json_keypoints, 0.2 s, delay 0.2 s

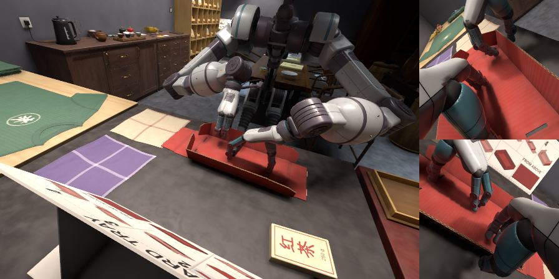R 612 -73 861, -1 0 -100, 100 -3 -1, 37, tips 21 29 154, 30 87 155, 6 87 155. L 722 61 840, 3 -3 -100, 6 100 -3, 119, tips 22 12 151, 30 -128 154, 6 -130 155. Base. Camera 1273 85 1271, -78 -27 -56, -38 92 10
{"right": {"points": [613.4, -72.7, 980.8, 583.7, -72.2, 861.0, 640.9, -73.9, 860.5], "thumb": [21.3, 29.2, 153.6], "index": [29.9, 87.0, 154.6], "middle": [6.2, 86.7, 154.9]}, "left": {"points": [719.3, 64.0, 960.3, 726.7, 130.0, 838.5, 718.1, -8.7, 842.2], "thumb": [22.2, 12.2, 150.9], "index": [30.1, -128.1, 154.1], "middle": [5.6, -130.3, 154.5]}, "base": [0.0, 0.0, 0.000]}

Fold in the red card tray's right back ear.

{"right": {"points": [616.0, -72.8, 979.4, 591.6, -72.5, 859.7, 637.9, -73.8, 859.2], "thumb": [21.3, 35.5, 153.6], "index": [29.9, 82.0, 154.6], "middle": [6.2, 80.7, 154.9]}, "left": {"points": [720.4, 62.4, 942.1, 725.8, 124.8, 821.9, 717.8, -1.0, 822.3], "thumb": [23.1, 8.9, 151.8], "index": [30.1, -129.4, 153.9], "middle": [6.6, -127.3, 155.6]}}
